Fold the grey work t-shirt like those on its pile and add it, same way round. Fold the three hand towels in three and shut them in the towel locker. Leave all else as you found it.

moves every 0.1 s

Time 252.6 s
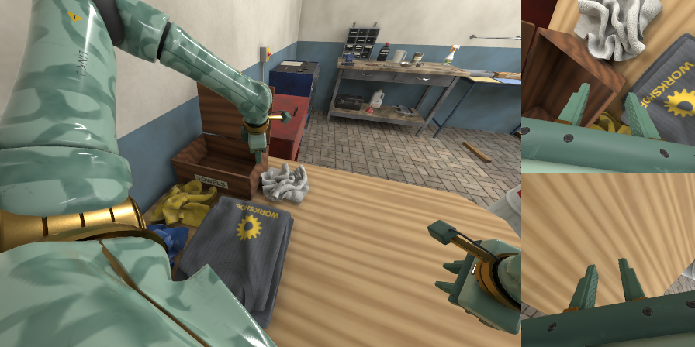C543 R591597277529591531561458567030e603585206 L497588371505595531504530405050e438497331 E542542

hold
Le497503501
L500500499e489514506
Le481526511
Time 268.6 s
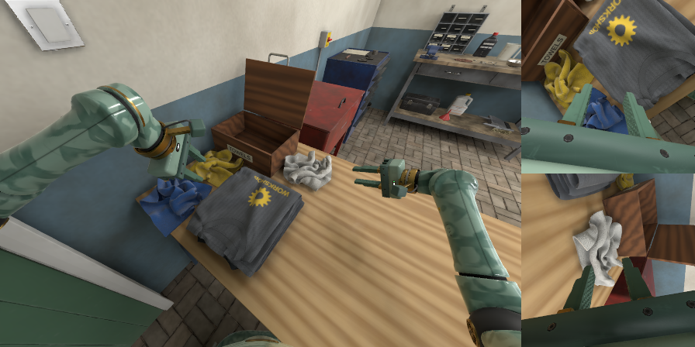C546 R572608356435550558463413533039e601600255 L455578328524588541502542409044e380557276 E498545

E449500
hold
hold
hold
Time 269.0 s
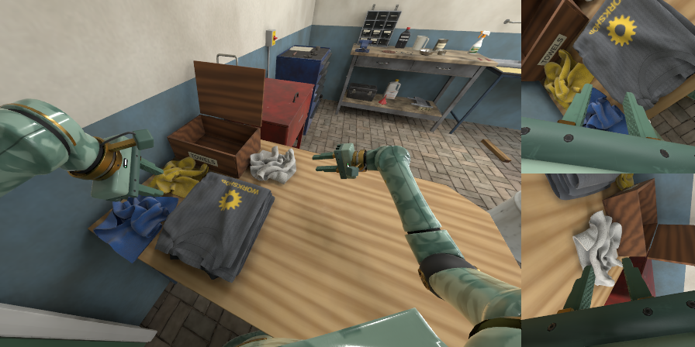C546 R548608367426550545457413526039e594600273 L438578319517588545518542411044e374557255 E488545

hold
hold
hold
R492512505501500501500
R484524511501500502500
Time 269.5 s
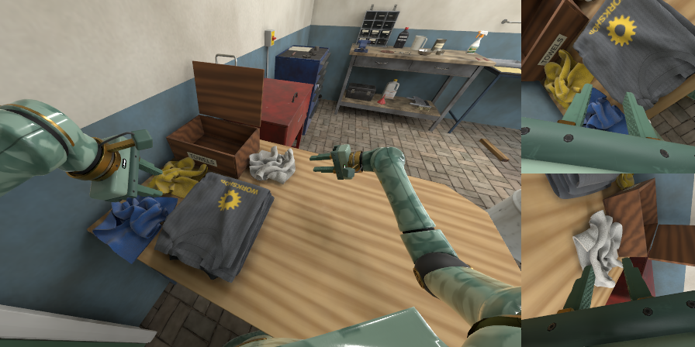C546 R546612369425549545458413525039e592600273 L437578319517588545518542411044e373557255 E488545

R480529514501501503500
R480529514502501502497
R481529513502501502500
R482527512501501502500
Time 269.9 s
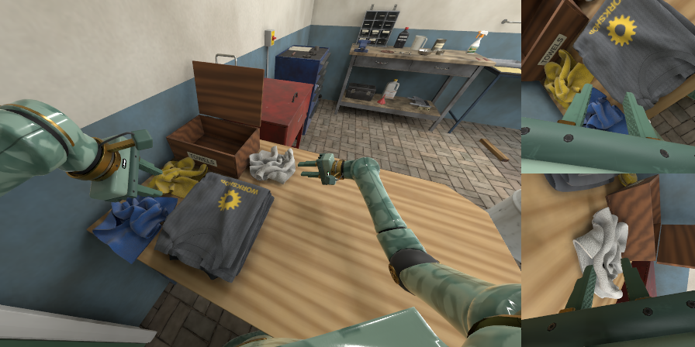C546 R538624374424545547462411523036e582604276 L437578319517588545518542411044e374557255 E488545

R488517508
R496506502
hold
hold
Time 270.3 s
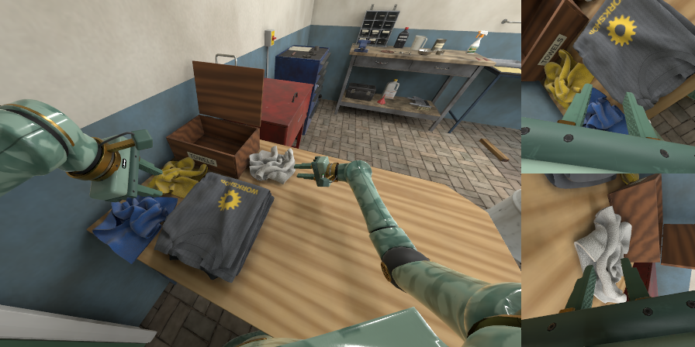C546 R536627376424544547462410523036e579604278 L437578319517588545518542411044e373557255 E488545

R496510506499501499500
R491519512498500497497
R489521513498500496500
R491518510498501496500
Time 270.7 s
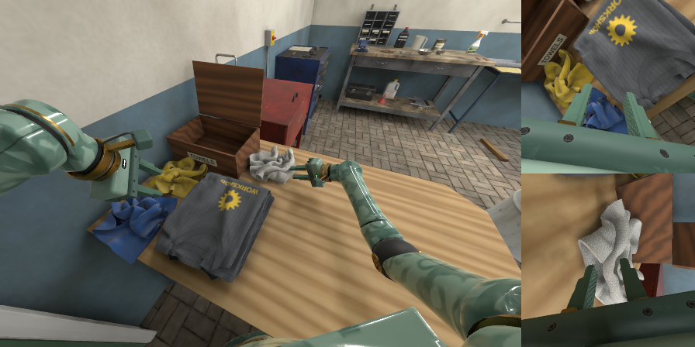C546 R532634380425548546459412525033e575603282 L438578319517588545518542411044e374557255 E488545

R491513507
R491510506
R492507506500500499500
R493506504
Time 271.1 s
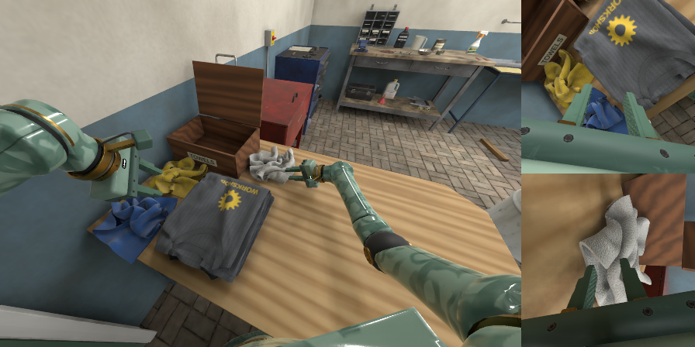C546 R529638383426550546458413526033e571601286 L438578319517588545518542411044e374557255 E488545

R496503502
hold
hold
R497500501
R493500503
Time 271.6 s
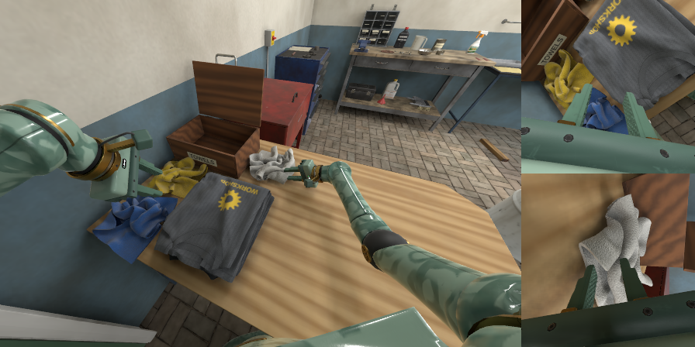C546 R527639383426550546457413526033e569601287 L437578319517588545518542411044e374557255 E488545

R491500504
R492499504500500500497
R492499503
R491499502
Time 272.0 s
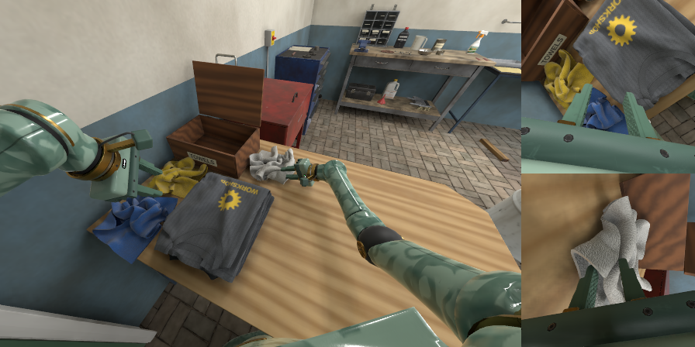C546 R524639385426550546458413526030e567600289 L438578319517588545518542411044e374557255 E488545

R490499502
R490499502
R494500501
hold
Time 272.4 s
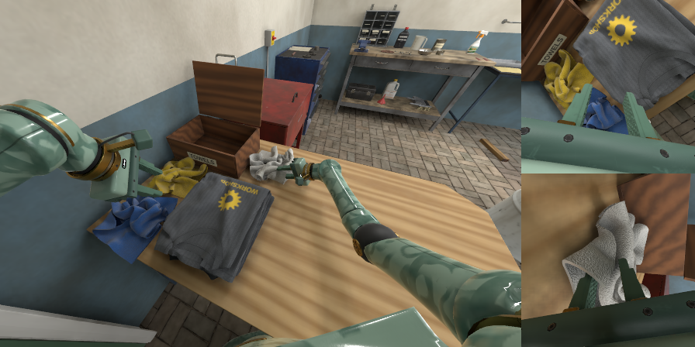C546 R520639386426550546458413526030e565599290 L438578319517588545518542411044e374557255 E488545

hold
hold
R500501499500500500492
R500502499500500500490
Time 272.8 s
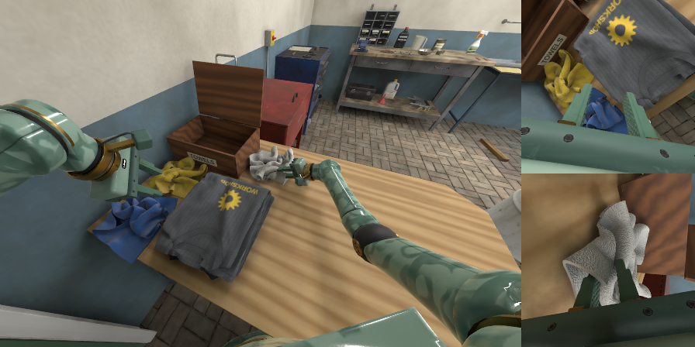C546 R520640386426550546457413526020e565599290 L438578319517588545518542411044e374557255 E488545

R501502499500500500492
R501502499500500500490
R501502499500500500494
R501501499
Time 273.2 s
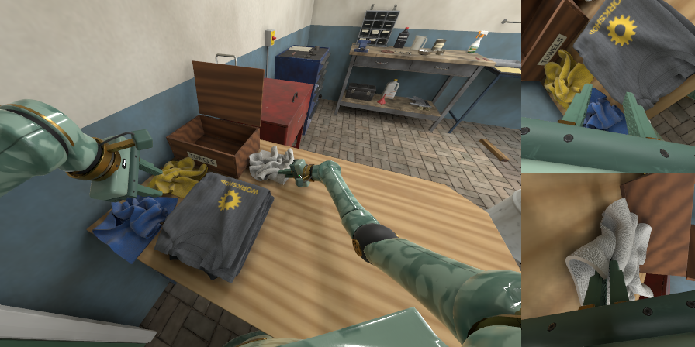C546 R520641385426550546457413526006e565599290 L438578319517588545518542411044e374557255 E488545

hold
R500500500500500500495
R500500500
hold
R500499499
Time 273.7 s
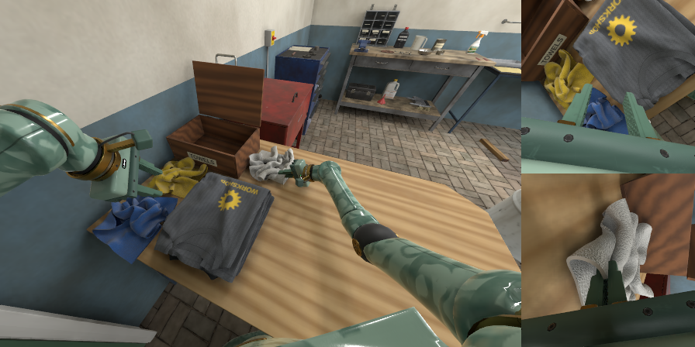C546 R520641385426550546458413526003e564599290 L438578319517588545518542411044e374557255 E488545

R500498499
hold
hold
R500499500
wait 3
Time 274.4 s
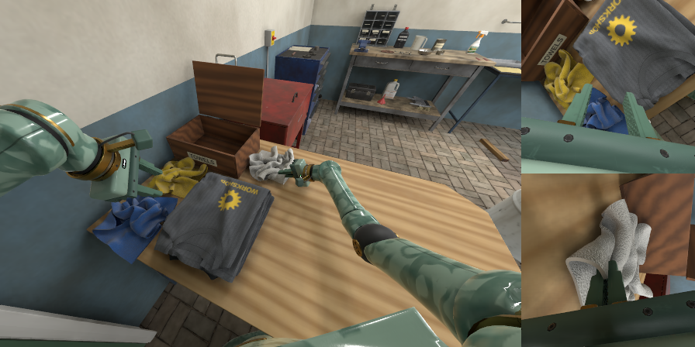C546 R520640385426550546458413526003e565599289 L438578319517588545518542411044e374557255 E488545

R503491497
R505483495
R507480495
R506480495
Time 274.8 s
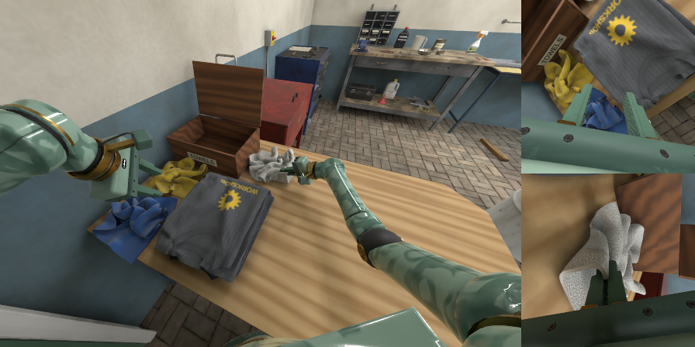C546 R522635384427550546457414526003e568601287 L438578319517588545518542411044e374557255 E488545

R506480495
R506481495
R503488496
hold
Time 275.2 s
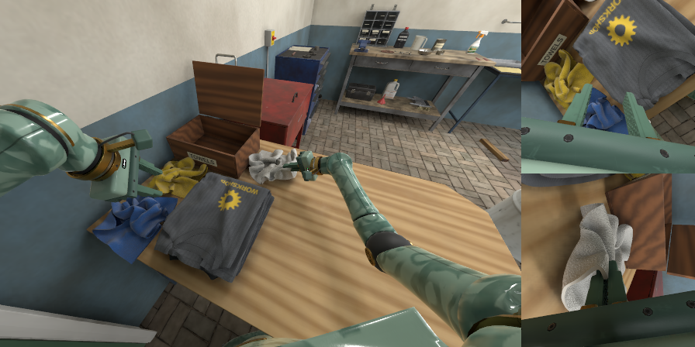C546 R524628382427550546457414526003e571601285 L437578319517588545518542411044e374557255 E488545

hold
hold
hold
hold
hold
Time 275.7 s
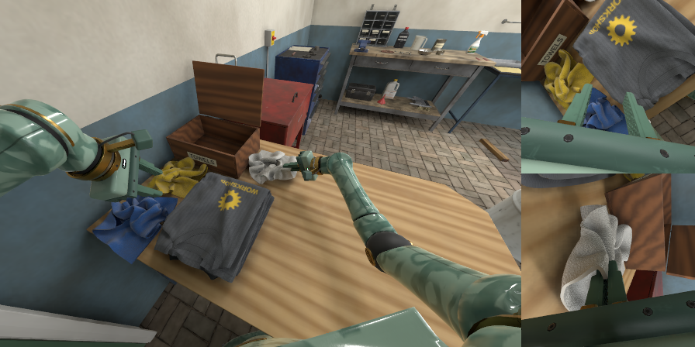C546 R524628382426550546457413526003e571601285 L438578319517588545518542411044e374557255 E488545

hold
hold
R503515498
R505530497
R504530497
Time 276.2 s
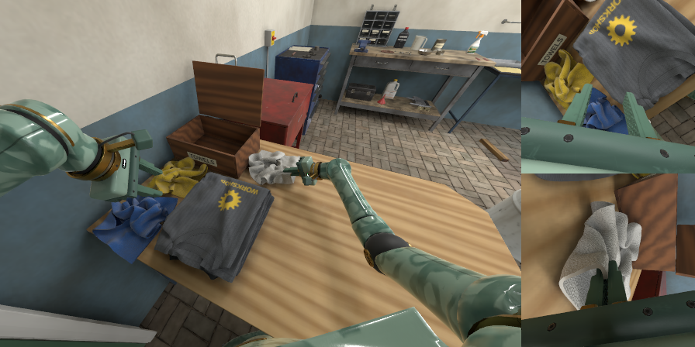C546 R525636382426550545458413526003e570602285 L438578319517588545518542411044e374557255 E488545

R502520498500501500510
R500508500500501499508
R499501500500500499509
R498496501
